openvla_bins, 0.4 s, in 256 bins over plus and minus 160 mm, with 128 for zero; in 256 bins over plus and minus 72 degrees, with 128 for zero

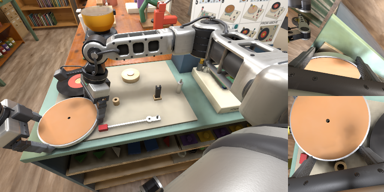R -177 43 455, -27 78 57, -59 -60 54, 106. L -298 111 395, 26 49 83, -60 -59 54, 107. Base. Head -32 48. Camera 390, 0 -67 -74

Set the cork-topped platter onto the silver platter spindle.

128 125 125 128 128 128 245 128 125 125 128 128 128 246 128 128 128 128 128
